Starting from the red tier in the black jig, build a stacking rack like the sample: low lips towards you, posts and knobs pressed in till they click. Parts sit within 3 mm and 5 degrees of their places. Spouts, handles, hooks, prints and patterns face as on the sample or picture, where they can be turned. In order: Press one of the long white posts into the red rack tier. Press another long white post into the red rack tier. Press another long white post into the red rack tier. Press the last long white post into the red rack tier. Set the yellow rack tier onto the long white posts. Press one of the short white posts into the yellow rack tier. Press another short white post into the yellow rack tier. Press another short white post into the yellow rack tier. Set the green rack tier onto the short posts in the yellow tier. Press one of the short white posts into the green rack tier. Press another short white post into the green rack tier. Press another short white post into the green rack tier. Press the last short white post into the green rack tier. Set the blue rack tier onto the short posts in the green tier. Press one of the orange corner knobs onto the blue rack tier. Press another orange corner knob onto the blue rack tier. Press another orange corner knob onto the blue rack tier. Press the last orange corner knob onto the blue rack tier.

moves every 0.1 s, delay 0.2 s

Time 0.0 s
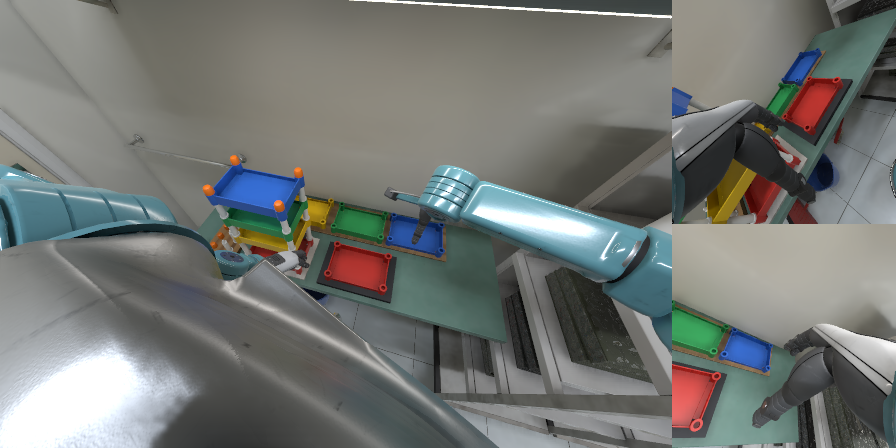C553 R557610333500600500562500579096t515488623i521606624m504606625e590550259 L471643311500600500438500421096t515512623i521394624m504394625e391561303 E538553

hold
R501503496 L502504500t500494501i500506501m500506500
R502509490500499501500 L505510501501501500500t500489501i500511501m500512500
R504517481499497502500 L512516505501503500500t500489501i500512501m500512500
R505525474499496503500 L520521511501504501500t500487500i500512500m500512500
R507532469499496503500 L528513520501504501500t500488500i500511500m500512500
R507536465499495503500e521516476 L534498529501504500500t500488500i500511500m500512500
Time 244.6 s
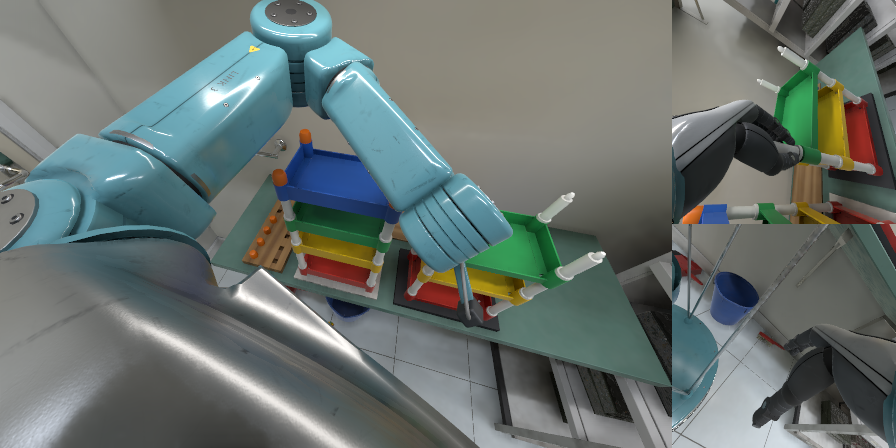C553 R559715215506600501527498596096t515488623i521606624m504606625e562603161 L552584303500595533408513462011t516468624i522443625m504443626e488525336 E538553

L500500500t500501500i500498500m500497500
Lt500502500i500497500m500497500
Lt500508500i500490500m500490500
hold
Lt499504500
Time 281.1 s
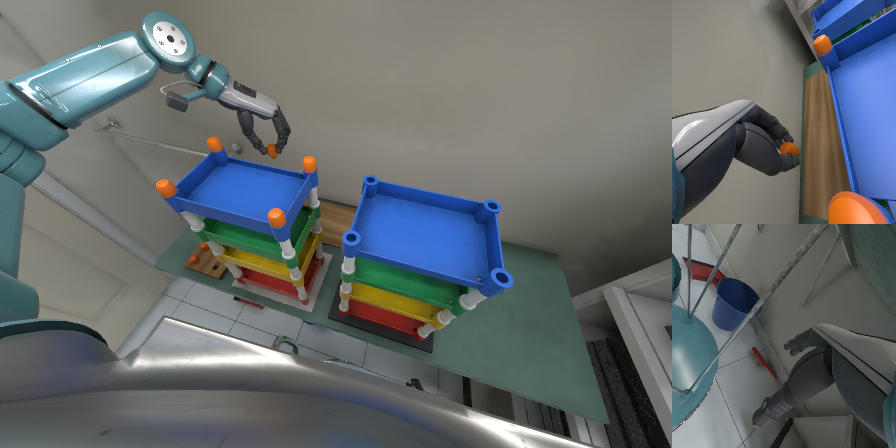C553 R561715240505600503486498599096t515488623i521606624m504606625e586603191 L469573359507600498402507480017t515470624i521438626m504438625e395539306 E514553

L547480480500503500500t500492498i500507498m500501500
L547482478500503500500
L547484477501503500500e523488513
L547485476501502499500e526486513
L548487475500502499500
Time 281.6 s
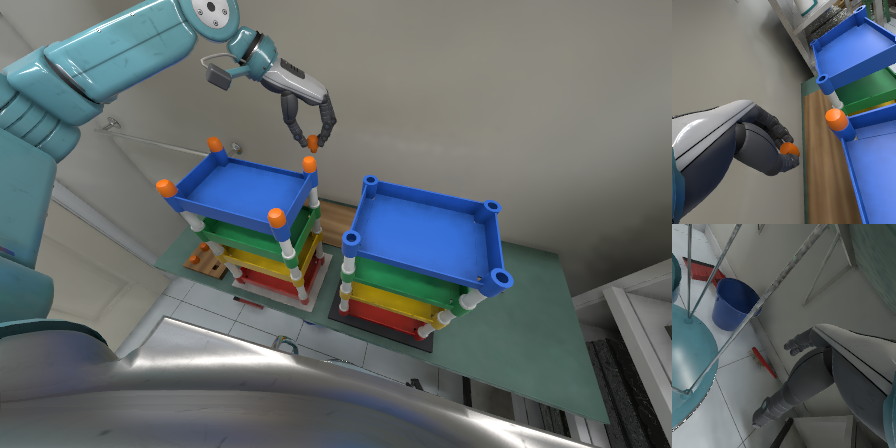C553 R561715240505600503486498599096t515488623i521606624m504606625e586603191 L494562348507600498401506485017t514470624i521438626m504437625e407534314 E514553

L548489475500502499500
L548491474501503500500
L547492473e536487510
L547492473501502499500e537486507
L547493473501502499500
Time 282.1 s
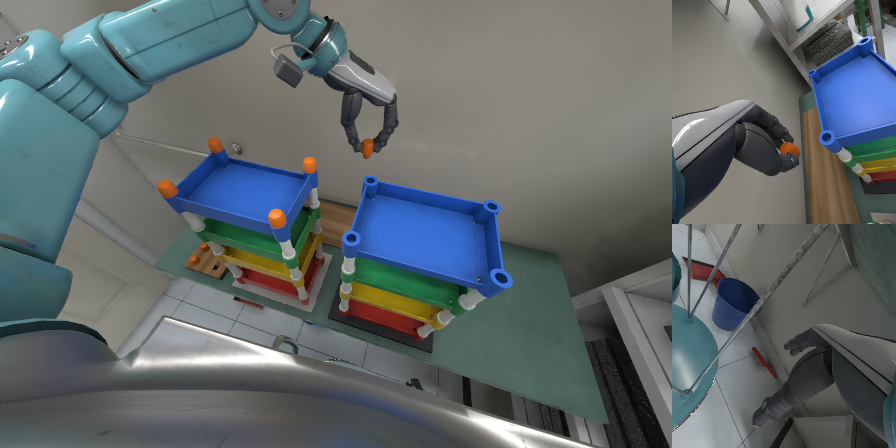C553 R561715240505600503486498599096t515488623i521606624m504606625e586603192 L518557335507600499401507489017t514470624i521438626m504437625e421529319 E514553

L547494473500502500500
L548496472500502500500
L548498472501502499500
L546499472501502499500e544491495
L541501474501502499500e539491493
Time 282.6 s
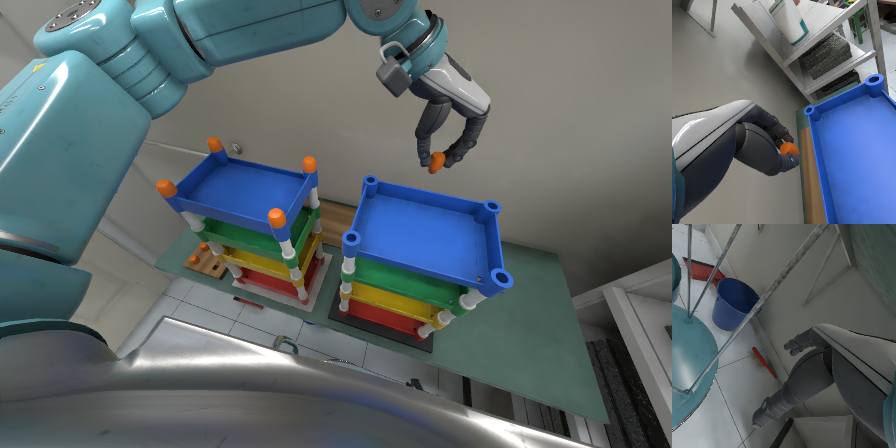C553 R561715240505600503486498599096t515488623i521606624m504606625e586603191 L543554321507600499400506493017t514470624i521438626m504437625e443523322 E514553

L535504478t502492498
L526507484500501499500
L516508491
L507506496
hold
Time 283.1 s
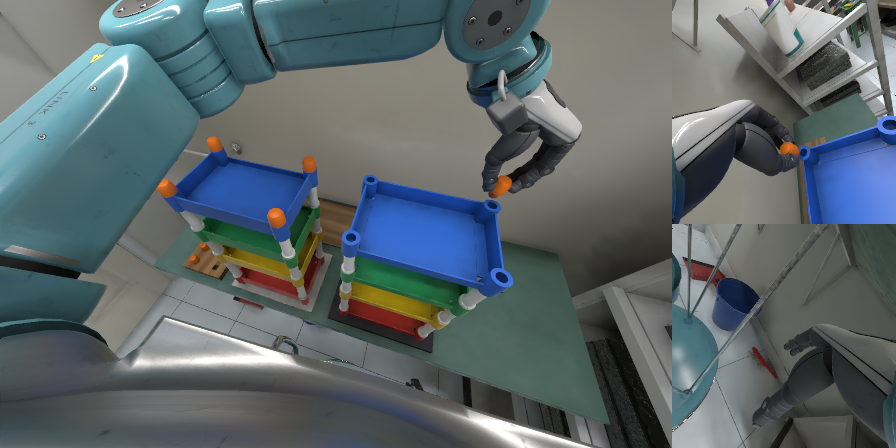C553 R561715240505600503486498599096t515488623i521606624m504606625e586603191 L562556309507600500400507495017t514470624i521438626m504437625e462520319 E514553

hold
L500500500
L500500500500500501500
L501501500500500503500
L501502499499500505500
L500504499499500504500
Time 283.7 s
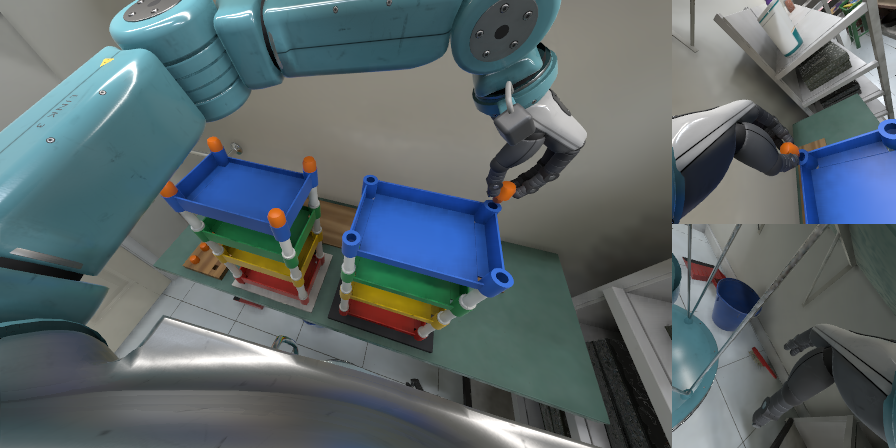C553 R561715240505600503486498599096t515488623i521606624m504606625e586603191 L563557309507600500400507495017t515470624i521438626m504437625e464521318 E514553

L500504499
L500504500
L500504500
L500505500
L500504500
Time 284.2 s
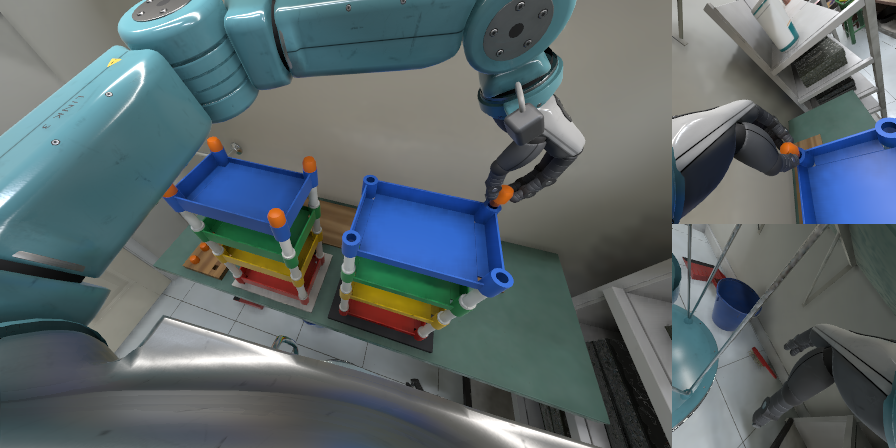C553 R561715240505600503486498599096t515488623i521606624m504606625e586603191 L563559308502600499400502495017t515470624i521438626m504437625e467521318 E514553

L500502500
L500501500
hold
hold
L500503500t501494498i500505498
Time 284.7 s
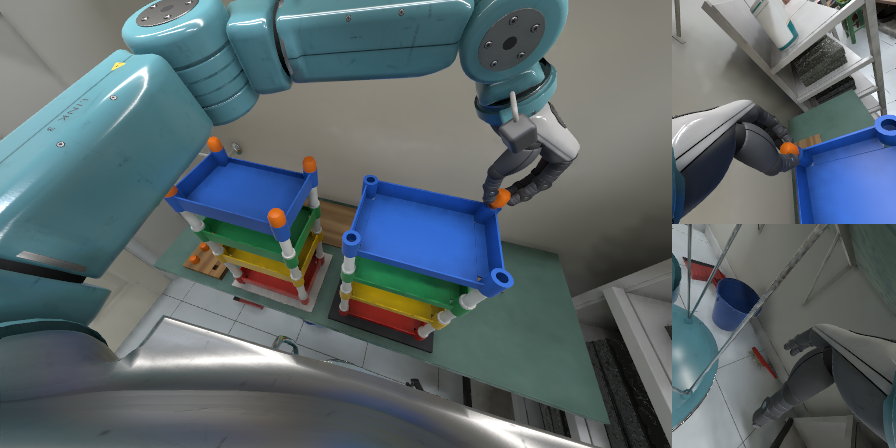C553 R561715240505600503486498599096t515488623i521606624m504606625e586603191 L563560308502600499400502495017t515470624i521438626m504437625e466522318 E514553

L499505500t500498500i500502500m500501500
L499504500t500501500i500499500m500499500
Lt500501500i500498500m500498500
L500499500t500502500i500498500m500497500
L501496500t500502500i500498500m500497500
L503487500500500499500t500505500i500494500m500494500
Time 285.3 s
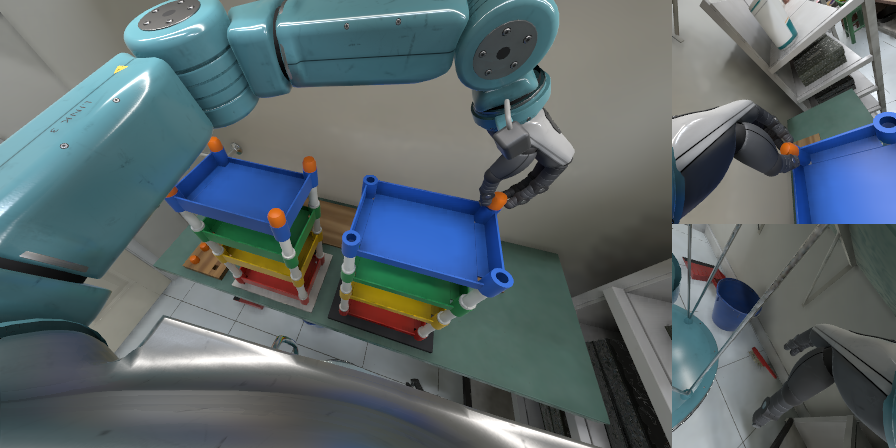C553 R561715240505600503486498599096t515488623i521606624m504606625e586603191 L563562308502600499400502495020t514471625i522436626m504436625e466522318 E514553

L507481501501500498500t501509500i500490500m500491500
L514484502e511489493
L518493502501500499500e515491492
L514500502e509493494
L505505501e504494497
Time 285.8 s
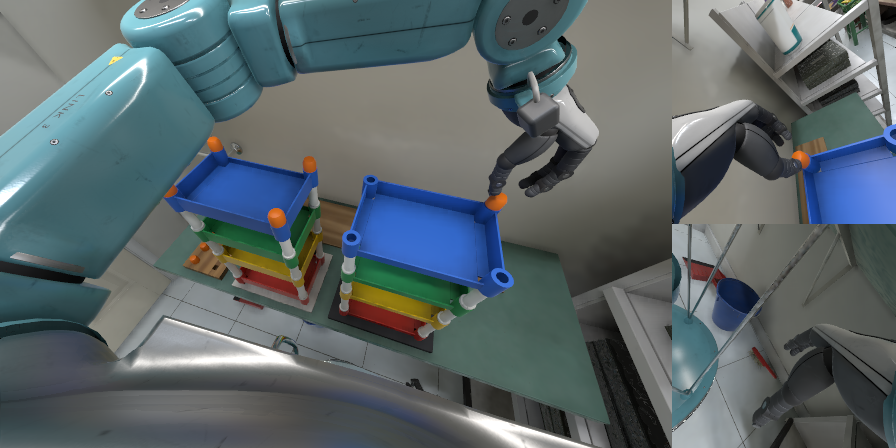C553 R561715240505600503486498599096t515488623i521606624m504606625e586603191 L566555309504600499400504495037t515479625i522428626m504427625e469519316 E514553

L500510501
L499513500
L499515500
L499518500
L500518501
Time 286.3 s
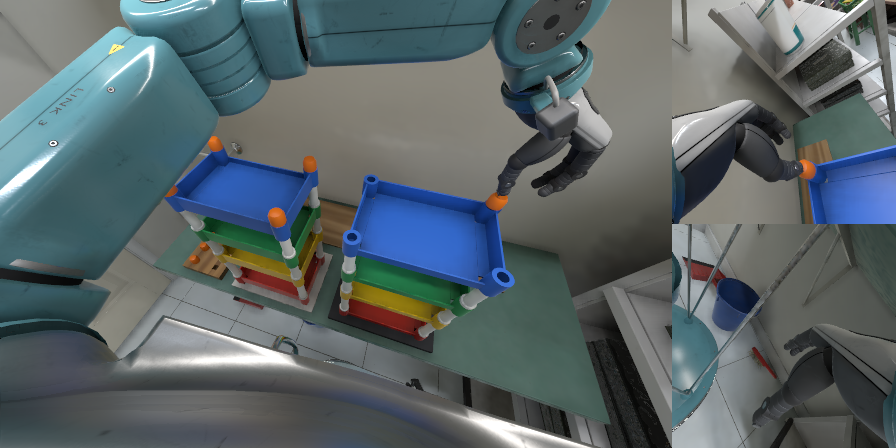C553 R561715240505600503486498599096t515488623i521606624m504606625e586603191 L569557309505600500400505495040t514481624i522426626m504426625e472517315 E514553

hold
Lt502502501
hold
L501514501t503502502
L501500502
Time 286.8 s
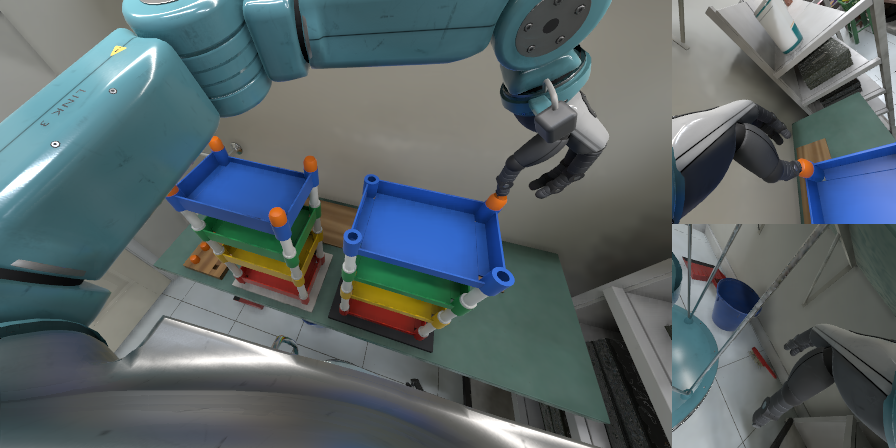C553 R561715240505600503486498599096t515488623i521606624m504606625e586603192 L569557309504600500400504495039t514479623i522426626m504426625e472517315 E514553

L500485504t503503502
L492476511
L479477518499500497500t500500499
L466486528t499499499e465498511
L459493535499499498500
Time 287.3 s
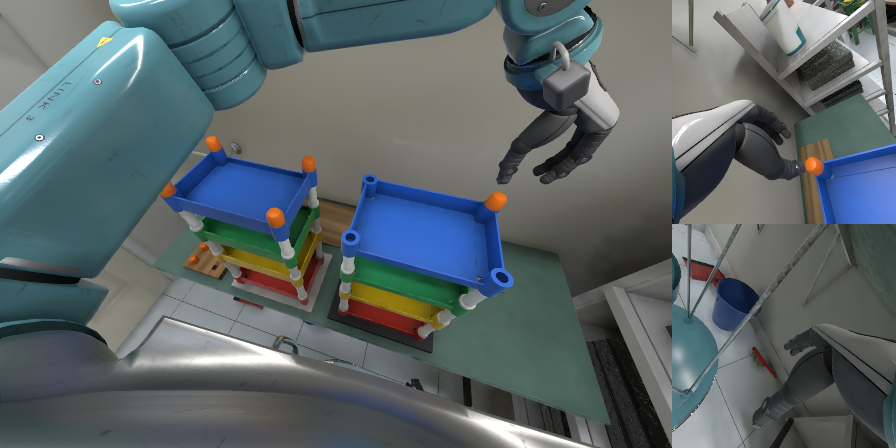C553 R561714240505600503486498599096t515488623i521606624m504606625e586603191 L566551312504600500400504495042t516482626i522426626m504426625e470516315 E514553

L457497537
L456501536499499499500
L455504536499499499500
L455505536498498499500
L455507536498499499500e465513502
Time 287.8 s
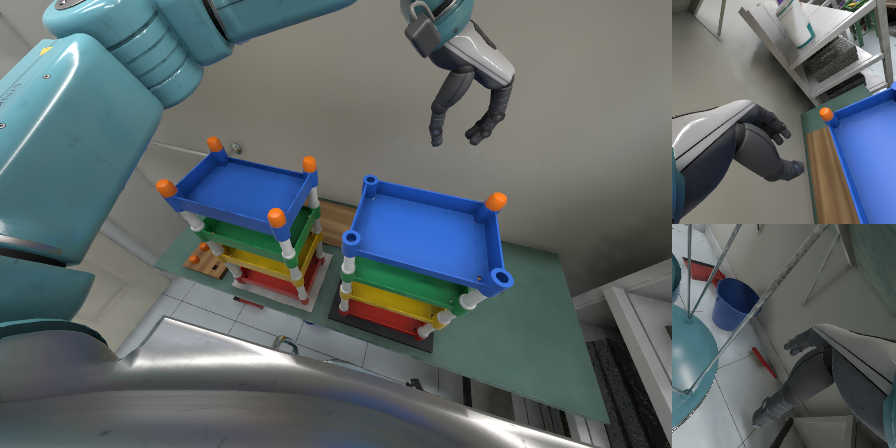C553 R561715240505600503486498599096t515488623i521606624m504606625e586603191 L542549332508600499401508493041t516481625i522426626m504426625e446521321 E514553

L456508535499499499500e466511499
L455510534500498499500e468512498
L455511534499498499500e471513497
L454513533499499499500e473514496
L455515532499499499500e477513496
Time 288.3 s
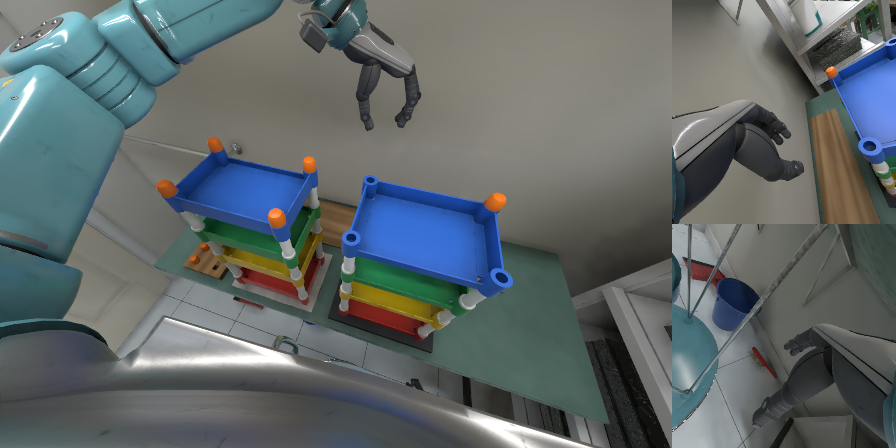C553 R561715240505600503486498599096t515488623i521606624m504606625e586603192 L518554351511599497401511490041t516481625i522426626m504426625e428528321 E514553

L455517530499498499500e478513495
L455518529499498499500e480513494
L454521528500498499500e481512494
L455524526500498499500
L455527523499498500500
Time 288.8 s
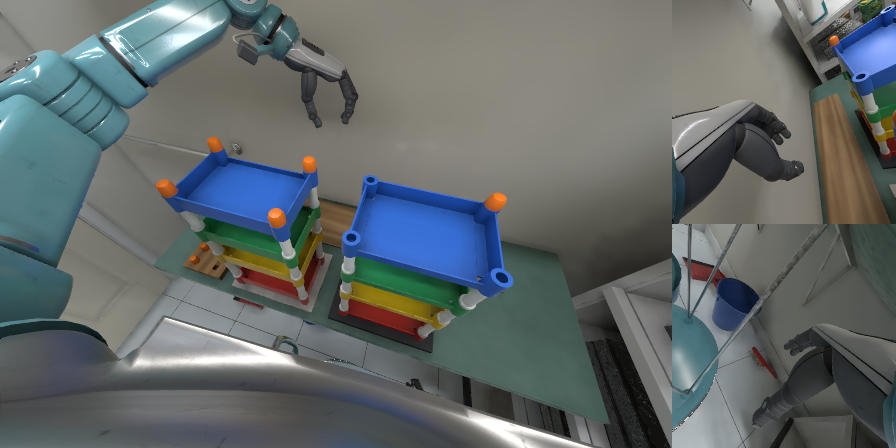C553 R561715240505600503486498599096t515488623i521606624m504606625e586603191 L494562367514599496402513487041t516481625i522426626m504426625e416535318 E514553

L455529521499498500500
L456532518500497499500
L457534515500497499500
L457536512500497500500
L458538510500497501500e490512492
